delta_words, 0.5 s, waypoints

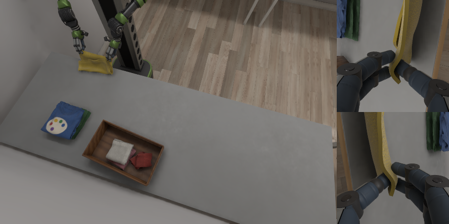R -642 947 818, 4 61 -80, -18 -78 -60, 0, tips 0 -7 147, 12 6 148, -12 5 148. L -421 947 752, -46 61 -65, 17 78 60, 0, tips 0 9 146, 12 -5 148, -12 -7 146. Base. Camera 1835, 1 94 34, 100 -1 0

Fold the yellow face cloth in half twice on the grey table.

R left 2 up 43 near 8 tipaway 1 tipright 1t500515493i500488495m500488495 L left 2 up 43 near 8 tipaway 2 tipright 1t500486494i500512494m500508497 B500500500
